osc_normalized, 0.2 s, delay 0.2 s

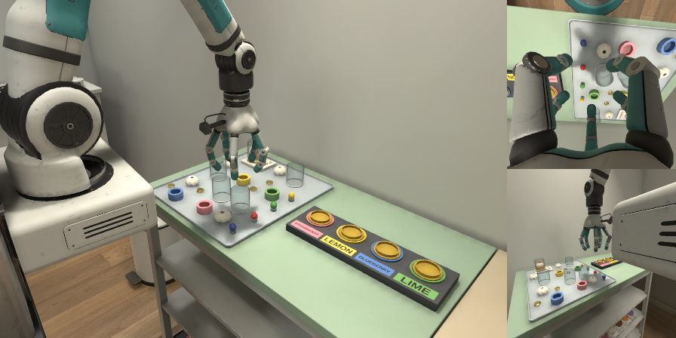R 447 70 174, 0 0 -100, 68 73 0, 86, tips 0 -58 147, 46 -15 147, 28 39 147, -28 39 147, -47 -15 147. Base. Camera -27 -618 581, 54 71 -45, 80 -60 0

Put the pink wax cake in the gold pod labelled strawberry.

[-0.076, 0.134, -0.077, 0.003, -0.004, -0.208, 0.27, 0.000, 0.047, 0.000, -0.002, 0.001, 0.000, -0.007, -0.005, 0.000, 0.007, -0.005, 0.000, 0.003, 0.002, 0.000, 0.000, 0.000, 0.000]
